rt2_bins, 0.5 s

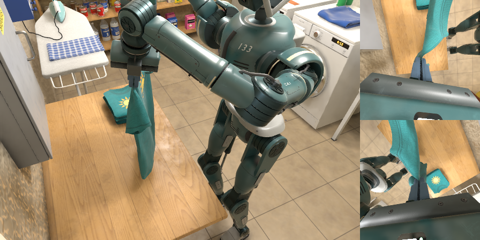R 388 -166 519, 8 11 -99, 91 -40 3, 2. L 496 88 509, 5 -32 -94, -92 36 -17, 3. Base. Camera 641 690 928, -31 -67 -68, -91 42 0

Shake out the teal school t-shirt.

0 104 111 120 121 124 75 255 160 81 121 112 101 80 244 128 128 128
